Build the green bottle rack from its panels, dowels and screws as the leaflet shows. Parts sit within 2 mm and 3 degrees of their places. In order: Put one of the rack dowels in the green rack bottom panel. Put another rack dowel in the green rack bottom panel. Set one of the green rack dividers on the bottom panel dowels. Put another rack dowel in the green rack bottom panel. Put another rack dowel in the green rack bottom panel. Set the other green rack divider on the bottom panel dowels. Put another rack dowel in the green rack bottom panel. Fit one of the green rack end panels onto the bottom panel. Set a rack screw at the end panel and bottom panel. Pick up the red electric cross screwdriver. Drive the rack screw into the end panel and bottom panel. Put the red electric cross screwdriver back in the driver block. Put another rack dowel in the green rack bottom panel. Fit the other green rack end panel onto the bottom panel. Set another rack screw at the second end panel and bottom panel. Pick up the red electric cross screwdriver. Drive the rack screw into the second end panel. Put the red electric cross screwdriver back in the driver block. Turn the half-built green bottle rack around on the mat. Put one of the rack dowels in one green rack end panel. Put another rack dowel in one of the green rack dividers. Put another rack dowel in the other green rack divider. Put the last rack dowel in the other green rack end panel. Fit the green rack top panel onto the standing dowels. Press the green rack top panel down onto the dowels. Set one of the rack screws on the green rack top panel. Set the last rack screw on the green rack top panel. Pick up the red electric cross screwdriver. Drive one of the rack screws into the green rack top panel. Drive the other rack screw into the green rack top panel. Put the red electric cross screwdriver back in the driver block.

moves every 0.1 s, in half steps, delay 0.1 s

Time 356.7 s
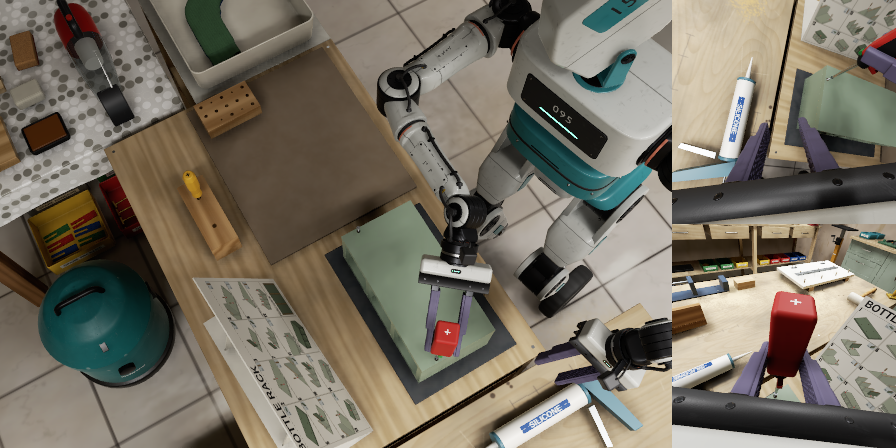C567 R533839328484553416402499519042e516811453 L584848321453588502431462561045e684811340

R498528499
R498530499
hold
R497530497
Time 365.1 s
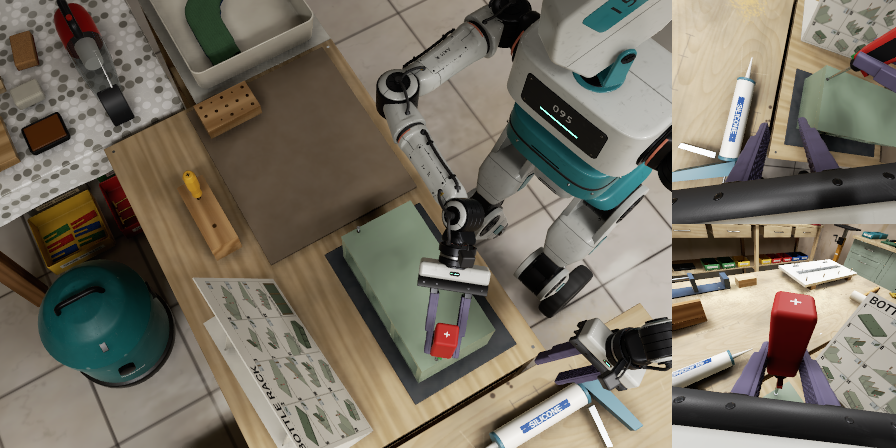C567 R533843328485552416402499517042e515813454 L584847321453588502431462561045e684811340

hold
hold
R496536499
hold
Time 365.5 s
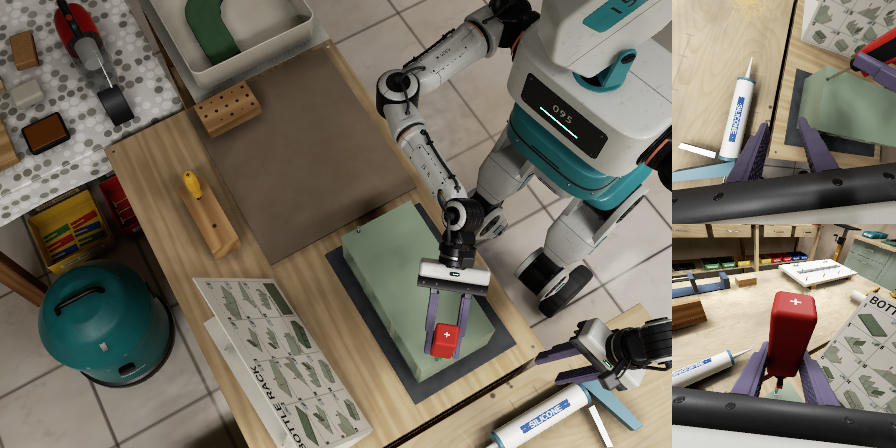C567 R533843328485553416402499517042e515813454 L584847321453588502431462561045e684811340

hold
R495536497
hold
hold
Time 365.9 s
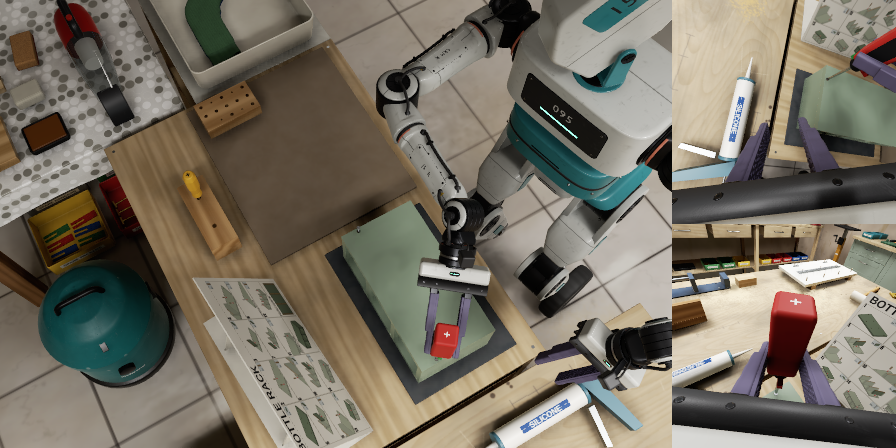C567 R533843328485552416402499517042e515813454 L584847321453588502431462561045e684811340

hold
hold
hold
R496536499
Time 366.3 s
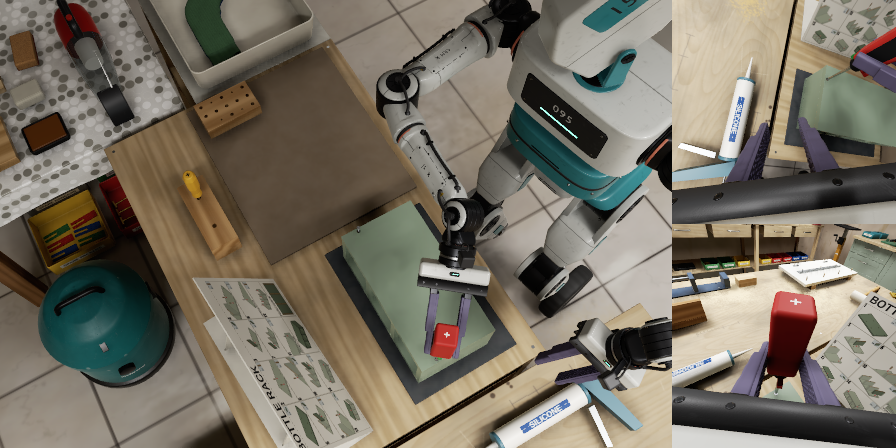C567 R533843328485553416402499517042e515813454 L584847321453588502431462561045e684811340

hold
hold
R495538497
hold
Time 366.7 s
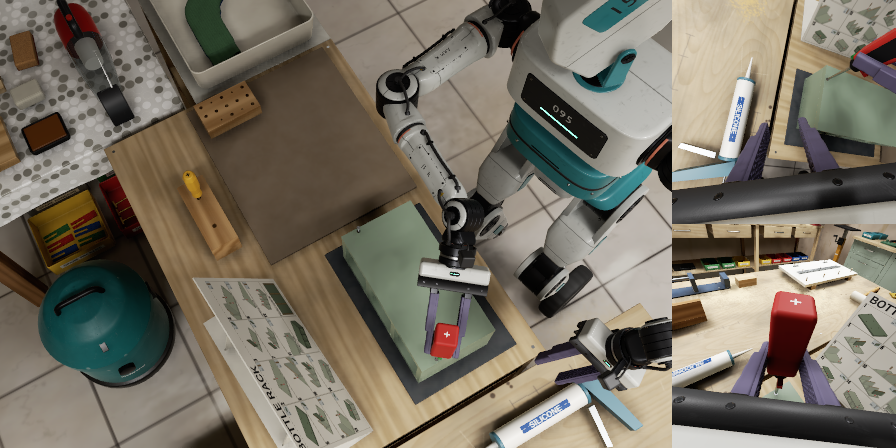C567 R533843328485552416402499517042e515813454 L584847321453588502431462561045e684811340

hold
hold
hold
hold
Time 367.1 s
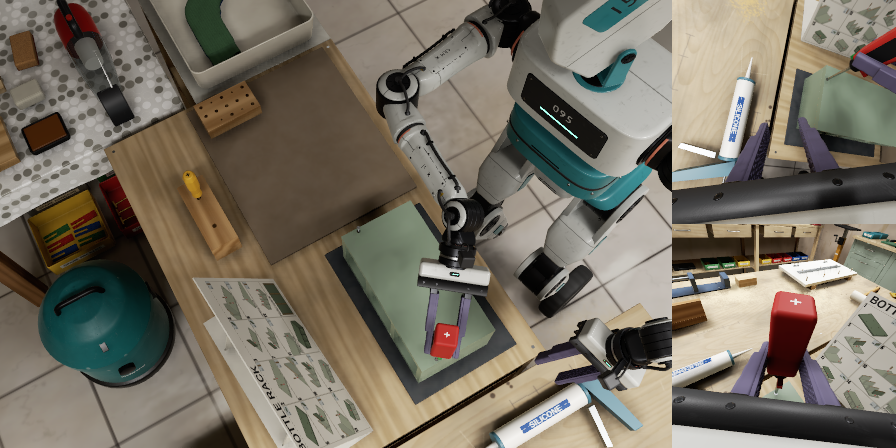C567 R533843328485552416401499517042e515813454 L584847321453588502431462561045e684811340

hold
hold
hold
hold
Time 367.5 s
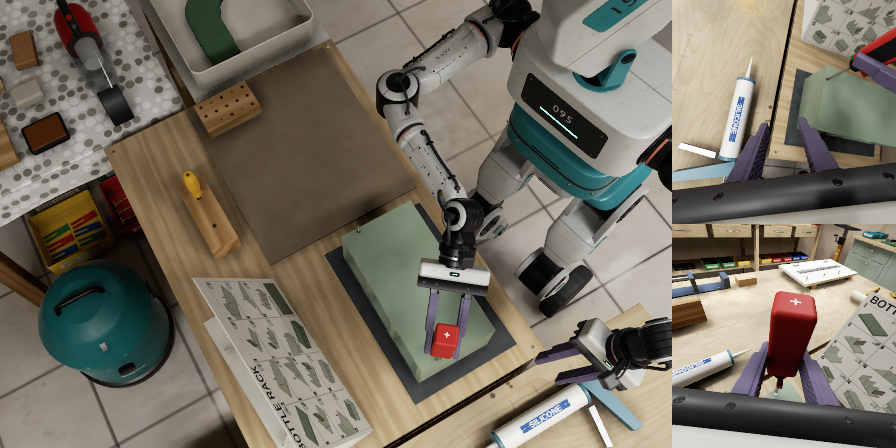C567 R533843328485552416401499517042e515813454 L584847321453588502431462561045e684811340

hold
hold
hold
R496538499
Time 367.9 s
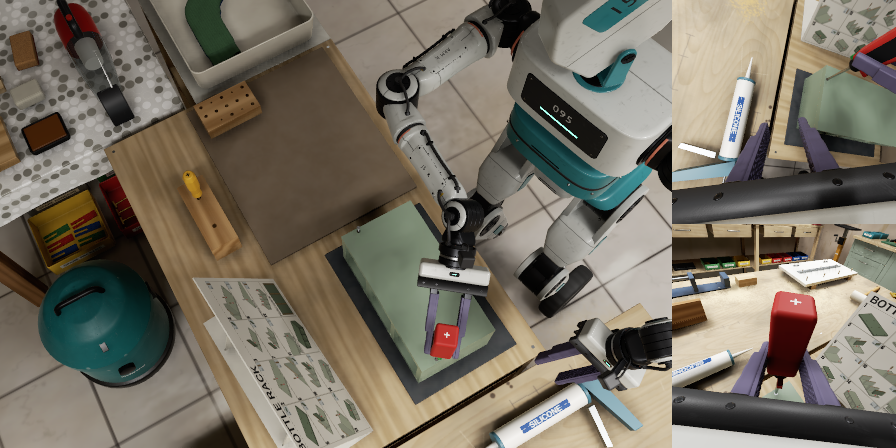C567 R533843328485552416401499517042e515813454 L584847321453588502431462561045e684811340

hold
hold
R495538497
hold
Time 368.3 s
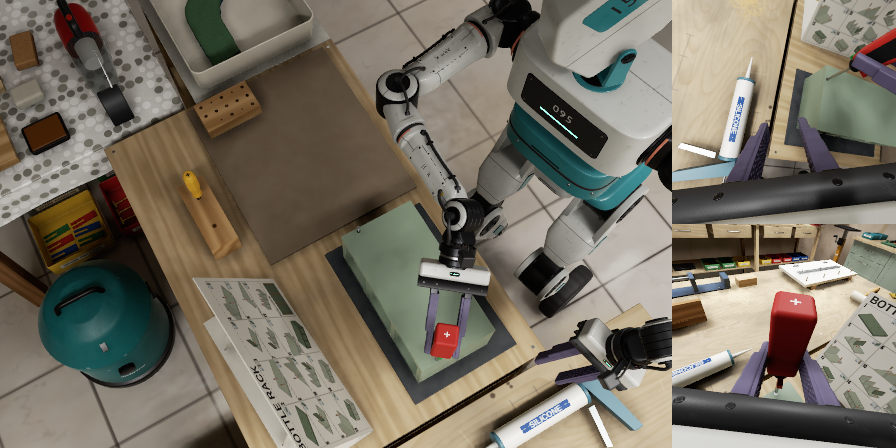C567 R533843328485552416401499517042e515813454 L584847321453588502431462561045e684811340

hold
hold
hold
hold
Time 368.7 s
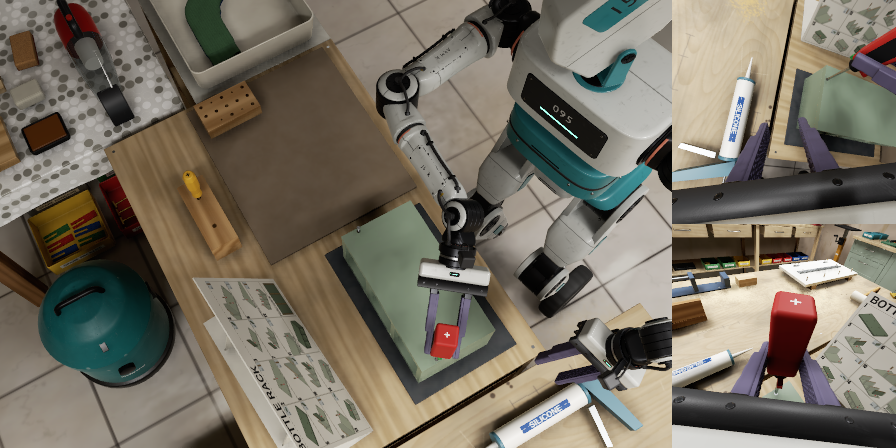C567 R533843328485552416401499517042e515813454 L584847321453588502431462561045e684811340

hold
hold
hold
hold
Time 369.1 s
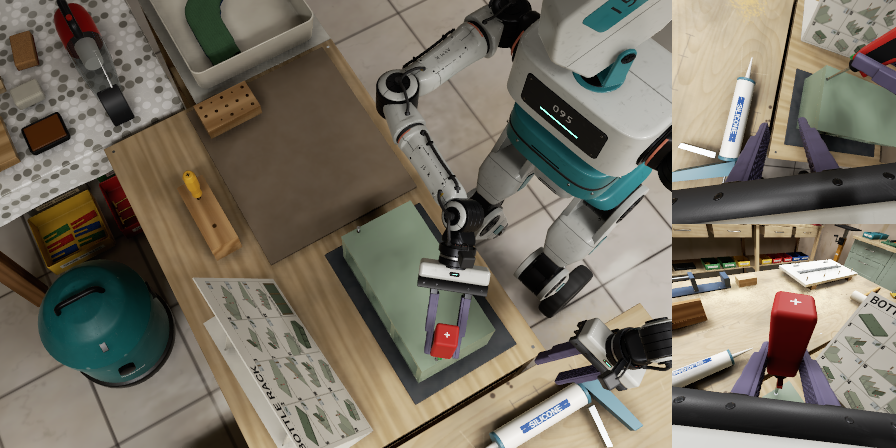C567 R533843328485552416401499517042e515813454 L584847321453588502431462561045e684811340

hold
R495538497
hold
hold
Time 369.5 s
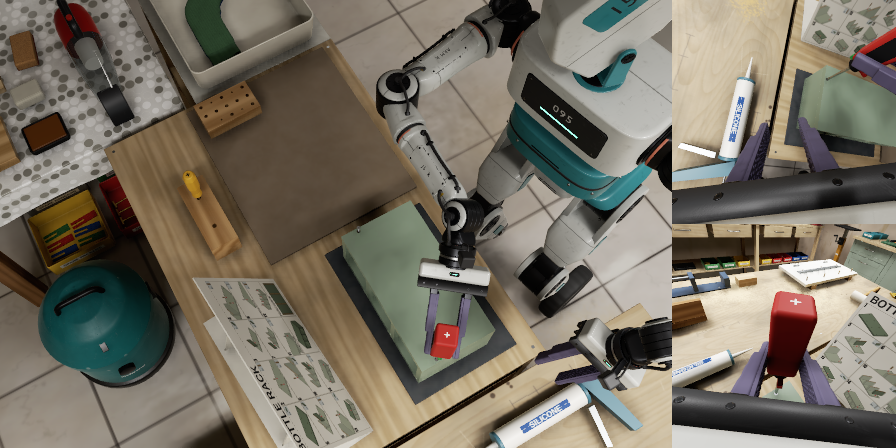C567 R533843328485552416401499517042e515813454 L584847321453588502431462561045e684811340

hold
hold
hold
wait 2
R496522501501506498500
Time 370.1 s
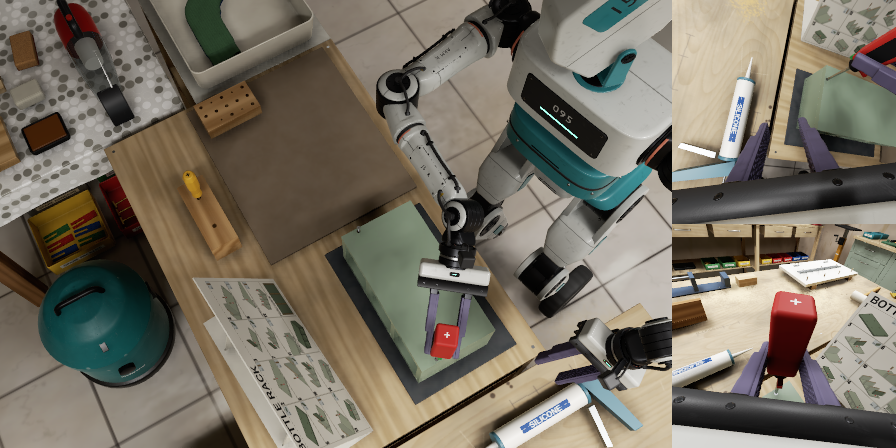C567 R533843328485552416401499517042e515813454 L584847321453588502431462561045e684811340

R497504503499504498500
R497476503499504498500
R495450510
R481448543498504501500e477468536
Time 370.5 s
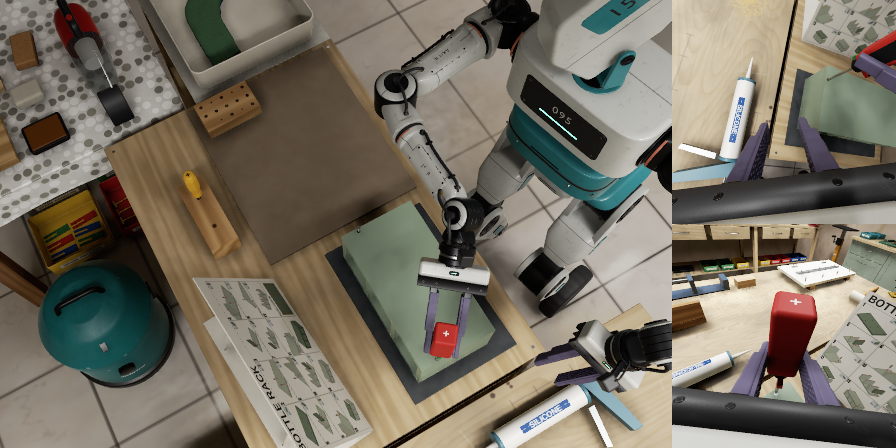C567 R533842328484552416402500519042e515813454 L584848321453588502431462561045e684811340

R463468578498504501500e456478569
R449488601500506500500
R445494610500508500500
R446496612500508500500
